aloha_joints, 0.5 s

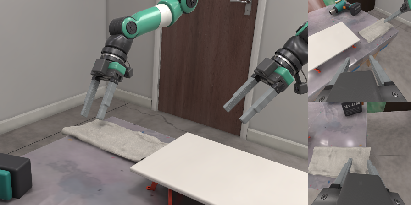R joints 7 1 80 15 -46 -12, 410 -206 941, 60 11 -79, -1 -99 -15, 46. L joints 8 -25 111 36 -53 -54, 281 122 999, 61 -39 -69, -54 -84 0, 60. Torso joints 509. Base. Camera 1075 455 1339, -76 -54 -36, -59 80 4
[0.135, -0.440, 1.937, 0.633, -0.922, -0.944, 0.75, 0.129, 0.014, 1.402, 0.270, -0.796, -0.201, 0.57, 0.509, 0.000, 0.000, 0.000]

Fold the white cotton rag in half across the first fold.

[0.136, -0.440, 1.937, 0.633, -0.922, -0.944, 0.75, 0.383, 0.040, 1.322, 0.684, -0.886, -0.323, 0.57, 0.509, 0.000, 0.000, 0.000]
